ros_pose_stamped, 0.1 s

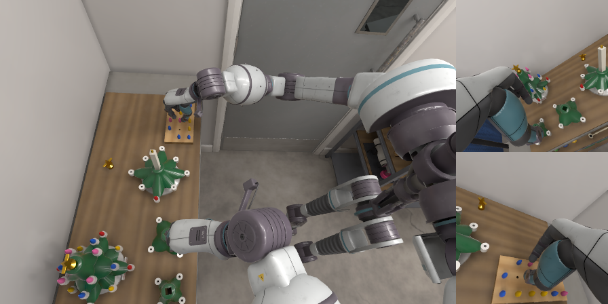R 652 -415 145, 1 0 -100, 89 -45 1, 8, tips 21 38 153, 23 78 155, 9 54 93. L 621 83 336, 0 0 -100, -100 9 0, 35, tips 22 -20 153, 22 -96 154, 8 -55 93. Base. Camera 614 178 995, -14 -44 -88, -99 12 10
right_pose: {position: {x: 0.6519, y: -0.4154, z: 0.1454}, orientation: {x: 0.852, y: 0.524, z: 0.003, w: 0.005}}
right_gripper: {position: 0.0077}
right_thumb: {thumb_x: 0.0213, thumb_y: 0.0379, thumb_z: 0.1528}
right_index: {index_x: 0.0234, index_y: 0.0776, index_z: 0.1551}
right_middle: {middle_x: 0.0085, middle_y: 0.0544, middle_z: 0.0927}
left_pose: {position: {x: 0.6213, y: 0.0827, z: 0.3359}, orientation: {x: -0.676, y: 0.737, z: 0.000, w: 0.002}}
left_gripper: {position: 0.0353}
left_thumb: {thumb_x: 0.0215, thumb_y: -0.0196, thumb_z: 0.1530}
left_index: {index_x: 0.0218, index_y: -0.0960, index_z: 0.1544}
left_middle: {middle_x: 0.0082, middle_y: -0.0546, middle_z: 0.0928}
base: {forward: 0.0000, left: 0.0000, turn_left: 0.000}

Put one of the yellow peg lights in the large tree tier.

right_pose: {position: {x: 0.6207, y: -0.4241, z: 0.1112}, orientation: {x: 0.853, y: 0.521, z: -0.001, w: 0.002}}
right_gripper: {position: 0.0080}
right_thumb: {thumb_x: 0.0214, thumb_y: 0.0377, thumb_z: 0.1529}
right_index: {index_x: 0.0232, index_y: 0.0779, index_z: 0.1549}
right_middle: {middle_x: 0.0085, middle_y: 0.0544, middle_z: 0.0924}
left_pose: {position: {x: 0.6213, y: 0.0829, z: 0.3354}, orientation: {x: -0.676, y: 0.737, z: 0.000, w: 0.002}}
left_gripper: {position: 0.0355}
left_thumb: {thumb_x: 0.0208, thumb_y: -0.0191, thumb_z: 0.1530}
left_index: {index_x: 0.0218, index_y: -0.0961, index_z: 0.1544}
left_middle: {middle_x: 0.0081, middle_y: -0.0546, middle_z: 0.0929}
